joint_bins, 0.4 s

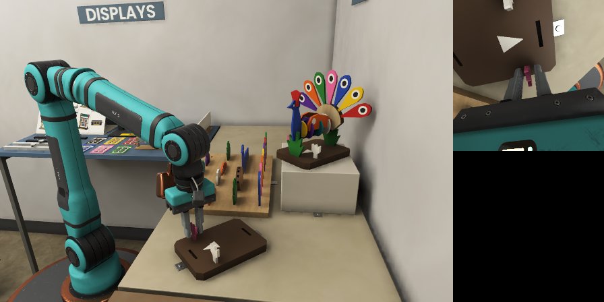R joints 49 -6 113 0 73 -157, 400 -393 897, 0 0 -100, -95 -31 0, 22. Camera 332 -1068 1351, 22 91 -35, 97 -24 -4

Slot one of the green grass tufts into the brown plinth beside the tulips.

121 125 109 128 150 148 50
